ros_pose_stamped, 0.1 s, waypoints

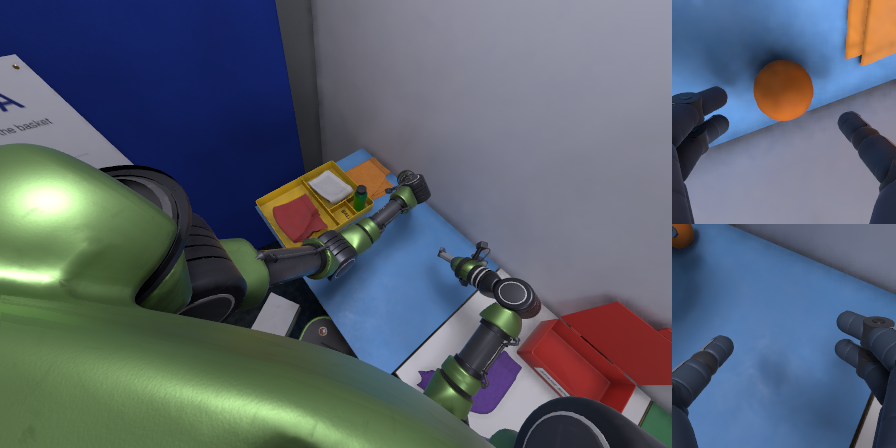R 504 -220 153, 69 3 -73, 6 -100 2, 77, tips 0 -48 145, 12 47 147, -12 47 147. L 737 0 82, 36 -11 -93, 77 60 22, 83, tips 0 51 146, 12 -50 147, -12 -50 147. Base. Camera 94 27 834, 45 21 -87, 42 -91 0
right_pose: {position: {x: 0.5042, y: -0.2196, z: 0.1529}, orientation: {x: -0.929, y: -0.034, z: -0.369, w: 0.002}}
right_gripper: {position: 0.0772}
right_thumb: {thumb_x: 0.0000, thumb_y: -0.0476, thumb_z: 0.1451}
right_index: {index_x: 0.0115, index_y: 0.0468, index_z: 0.1468}
right_middle: {middle_x: -0.0115, middle_y: 0.0466, middle_z: 0.1468}
left_pose: {position: {x: 0.7365, y: -0.0002, z: 0.0823}, orientation: {x: 0.449, y: 0.873, z: 0.032, w: 0.188}}
left_gripper: {position: 0.0832}
left_thumb: {thumb_x: 0.0000, thumb_y: 0.0506, thumb_z: 0.1459}
left_index: {index_x: 0.0115, index_y: -0.0496, index_z: 0.1469}
left_middle: {middle_x: -0.0115, middle_y: -0.0499, middle_z: 0.1469}
base: {forward: 0.0000, left: 0.0000, turn_left: 0.000}

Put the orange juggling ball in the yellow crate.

right_pose: {position: {x: 0.5041, y: -0.2192, z: 0.1524}, orientation: {x: -0.929, y: -0.034, z: -0.369, w: 0.002}}
right_thumb: {thumb_x: 0.0000, thumb_y: -0.0479, thumb_z: 0.1451}
right_index: {index_x: 0.0115, index_y: 0.0471, index_z: 0.1468}
right_middle: {middle_x: -0.0115, middle_y: 0.0474, middle_z: 0.1466}
left_pose: {position: {x: 0.7470, y: -0.0014, z: 0.0562}, orientation: {x: 0.449, y: 0.873, z: 0.032, w: 0.189}}
left_gripper: {position: 0.0838}
left_thumb: {thumb_x: 0.0000, thumb_y: 0.0509, thumb_z: 0.1459}
left_index: {index_x: 0.0115, index_y: -0.0500, index_z: 0.1469}
left_middle: {middle_x: -0.0115, middle_y: -0.0503, middle_z: 0.1469}
base: {forward: -0.0007, left: 0.0000, turn_left: 0.000}
